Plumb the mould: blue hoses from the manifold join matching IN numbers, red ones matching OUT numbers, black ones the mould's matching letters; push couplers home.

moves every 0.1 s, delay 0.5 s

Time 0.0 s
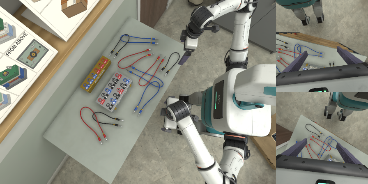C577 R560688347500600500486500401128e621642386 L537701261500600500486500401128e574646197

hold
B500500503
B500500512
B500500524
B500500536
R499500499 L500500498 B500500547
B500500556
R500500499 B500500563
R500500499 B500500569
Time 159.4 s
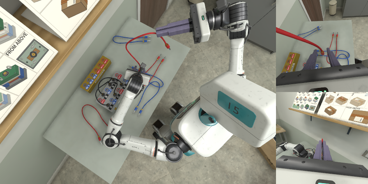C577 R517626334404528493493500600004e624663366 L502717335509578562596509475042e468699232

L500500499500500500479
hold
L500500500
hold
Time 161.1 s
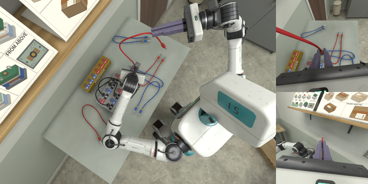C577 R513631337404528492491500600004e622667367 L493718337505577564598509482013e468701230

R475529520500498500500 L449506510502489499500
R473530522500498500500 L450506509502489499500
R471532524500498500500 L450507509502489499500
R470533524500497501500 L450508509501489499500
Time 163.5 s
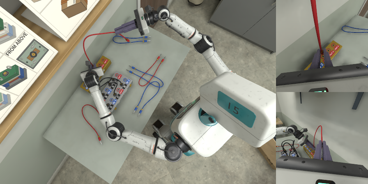C577 R468681373406527478477500597004e594696365 L422741349478572565595500533013e470708240

L498512501
L499512501
L500510501
L500506500
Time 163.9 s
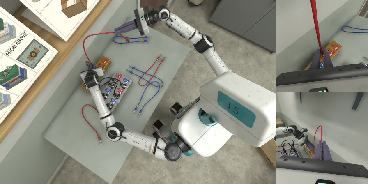C577 R468681373406527478477500597004e594696365 L422741349478572565595500533013e470709239

hold
hold
hold
L500508500499500499500
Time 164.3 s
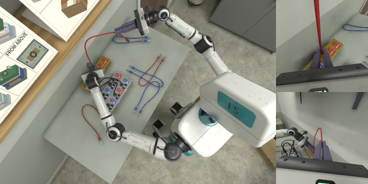C577 R468681373406527478477500597004e594696365 L421747349477572566595500533013e471711239

L500517499498500499500
L500525498497500499500
L499530497496500498500
L499536496494500497500
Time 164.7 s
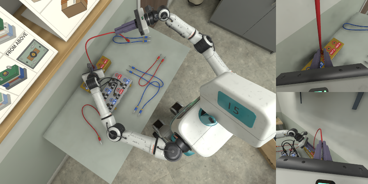C577 R468681373406527478477500597004e594696365 L421748349477572566595500533013e471712238

L499540495
L499533495494499498500
hold
hold
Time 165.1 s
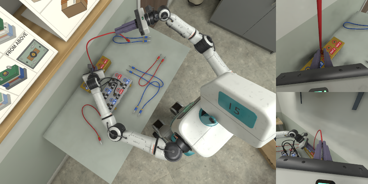C577 R469680373406527478477500597004e594696365 L421750349478572566595500533013e471713239

L500516497497500499500
L501501499500500500500
L501497500
L501497500500500500500
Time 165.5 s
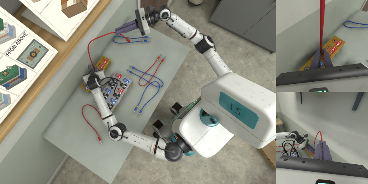C577 R469680373406527478477500597004e594696365 L421753349478572566595499533013e471714240

R501498500
hold
hold
L501497500501500500512
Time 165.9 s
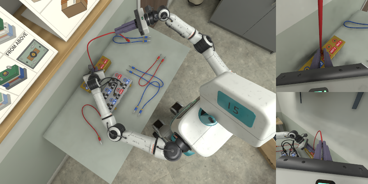C577 R468682374406528478477500597004e594696365 L421753349478572566594500533013e471714238

hold
hold
hold
hold
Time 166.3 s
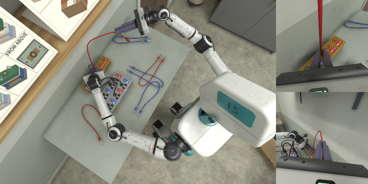C577 R468681373406528478477500597004e594696365 L421753349477572565594500533013e471714238

hold
L500500498
L501496496
L502491492
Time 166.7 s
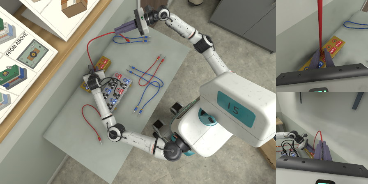C577 R468681373406527478477500597004e594696365 L421752349477571566594500533025e471714238

L504483487
L506476482
L507468480
L508463482500501499523
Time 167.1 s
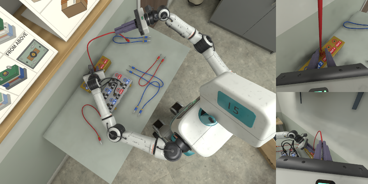C577 R468681373406527478477500597004e594696365 L422752348477572566594499533025e471714238

L512460489500501498500
L519463497501501496500
L527468505502501493500
L536474512503501490500
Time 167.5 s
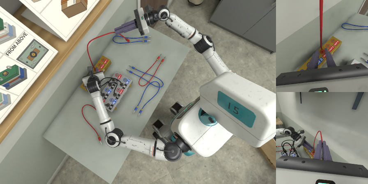C577 R468681373406527478477500597004e594696365 L424743342477571566594500533025e469712231

L543478517504501488500e501492508
L547481519505502487500
L547482519505502486500
L547483519505502486500
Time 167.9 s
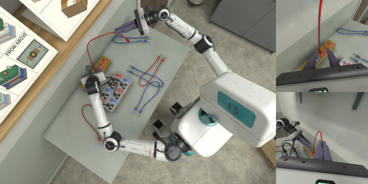C577 R468681373406527478477500597004e594696365 L430726338481571568595495532048e467706227

L548483519505502487500
L548483519505502487500
L548482519506502487500
L545482518505502487500
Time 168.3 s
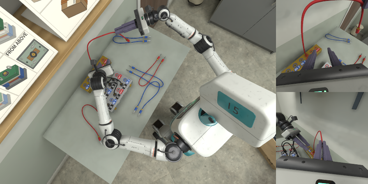C577 R468681373406527478477500597004e594696365 L449717346495569572593476529048e468703230

L540485516504502488500
L533487513504501490500
L523491508503501494500
L513494505502501497500
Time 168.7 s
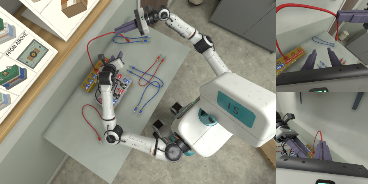C577 R468681373406527478477500597004e594696365 L470709355510562578586456524048e469703236

hold
hold
hold
hold
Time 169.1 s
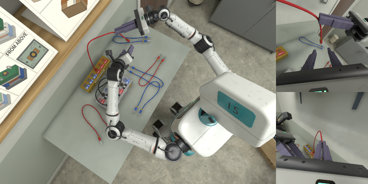C577 R468681373406527478477500597004e594696365 L487703361521555581578441519048e471704241

hold
hold
L499501500
hold
hold
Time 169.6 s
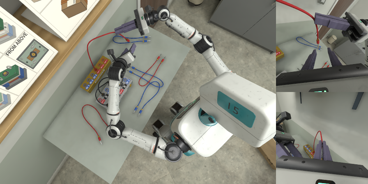C577 R468681373406527478477500597004e594696365 L489702362523553581577439518048e471704243

hold
L498501504499500502488
L496503508497500505500
L493505516495501508500
L490506522495501509500
L490505525496500507500
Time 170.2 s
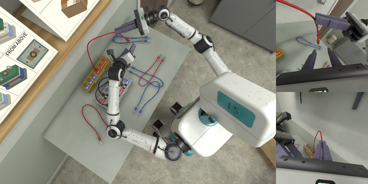C577 R468681373406527478477500597004e594696365 L488702362523554581577439518048e471704243

L492502525
L495501519500500501500
L496500512500500501500
L498500506
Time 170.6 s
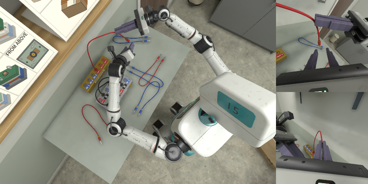C577 R468681373406527478477500597004e594696365 L486703366520558579582446520036e473701247

hold
hold
L499500500500500500464
hold
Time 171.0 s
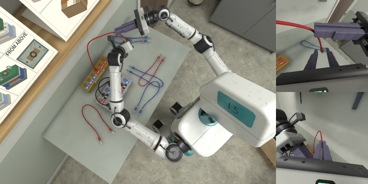C577 R468681373406527478477500597004e594696365 L483705376516563576585452521036e478697258

L500499500
hold
hold
hold
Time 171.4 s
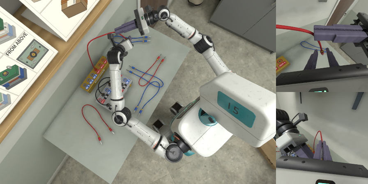C577 R468681373406527478477500597004e594696365 L482705377516563576585452522036e479696259

hold
hold
R500500500500500500518
hold
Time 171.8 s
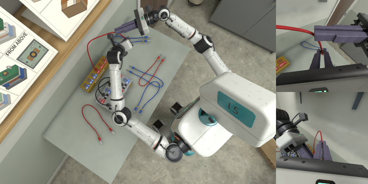C577 R468681373406527478477500597004e594696365 L482705377516563576585452522013e479696259

hold
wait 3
R503499501
R507498502
R513496503500500499500
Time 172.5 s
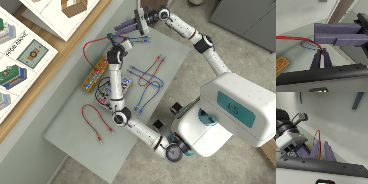C577 R468681373406527478477500597022e594696365 L482705377516563576585452522012e479696259

R520495504501500497500
R523494504502500493500
R523494505503500488500
R522495505503500485500
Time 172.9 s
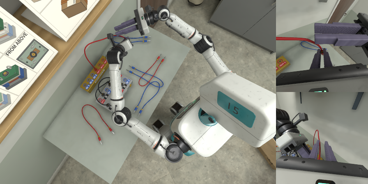C577 R468681373406527478477500597022e594696365 L482705377516563576585452522012e479696259

R522496504503500484500
R518497503503500486500
R512497502502500490500
R507499502501500494500
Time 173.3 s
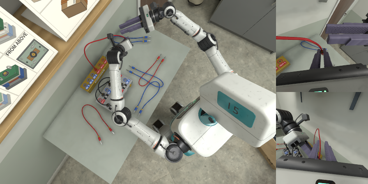C577 R476679375408533479478500597022e600694368 L482705377516563576585452522012e479696259

hold
hold
R500500500
hold
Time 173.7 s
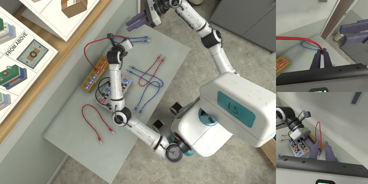C577 R485677377417553481478500597022e599682365 L482705377516563576585452522012e479696259

R503500500500500500528 L499501498500499500500
R508502499500501499500 L498502496500497501500
R517505497500503498500 L495504492498494503500
R529508496500504498500 L491506486496492505500
R540511495500506497500 L488508480495489506500
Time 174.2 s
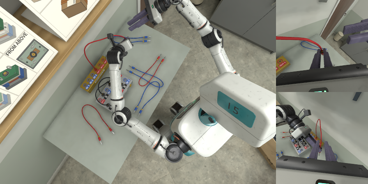C577 R487676378420557481478500597022e598679364 L482705377516563576585452522012e479696259

R546513493500507496500 L486510476494487507500
R549514492500507496500 L485510474494485508500
R551515492500507496500 L484510474494485508500
R551514492500507496500 L484510474494485508500
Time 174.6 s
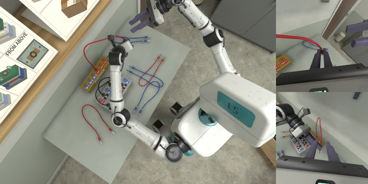C577 R491677377421558483480500598048e603680366 L481706375511564576585454526012e478696257

R551514492499507495500e547502499 L484510473493485508500
R551514492499507495500e546502496 L485510473493485508500
R551513493500507495500 L485510473494485508500
R548514493500507496500 L485510473494485508500
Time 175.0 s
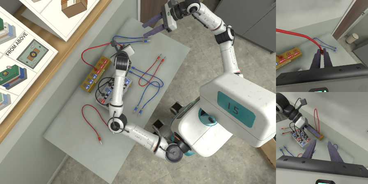C577 R510683375422562492490500600050e623686373 L475710365490570571582466546012e474694250

R543512493500506496500 L485510473493486507500
R534509495499505497500 L487512475494487507500
R522505497499503497500 L490517479495489506500
R511503499 L493523486496492504500
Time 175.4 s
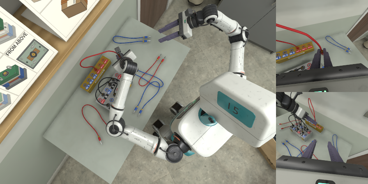C577 R533689372425566501502500600050e644688374 L468714354466573559572481566012e473692246

R503501500500500499500 L495529492498495502500
L498532497499498501500
R500500499 L500530499
L501524500
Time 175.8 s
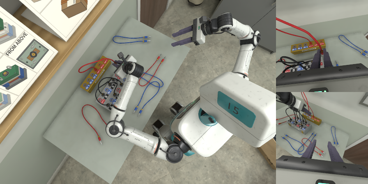C577 R551694369429569509512500599050e660691370 L462719342446573543558494581012e473690245

R500500500 L500515500
L500508500
hold
hold
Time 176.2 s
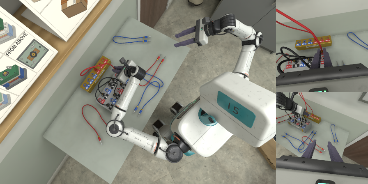C577 R554695369430571509513500599050e662691369 L460731338440572536551500586012e472695245

hold
hold
L500505499
L500510498
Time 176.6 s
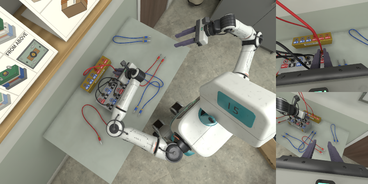C577 R554695369430571509513500599050e662691369 L460738338440572536551500586012e472699245

L499513498
L498511500
L499511501
L500510500
L500507500500500501500
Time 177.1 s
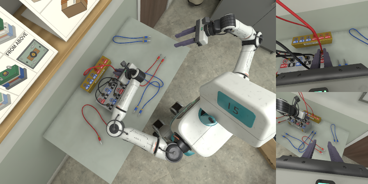C577 R554695369430571509513500599050e662691369 L460740337440572536551500586012e472699245

hold
hold
hold
L500509499499500499500
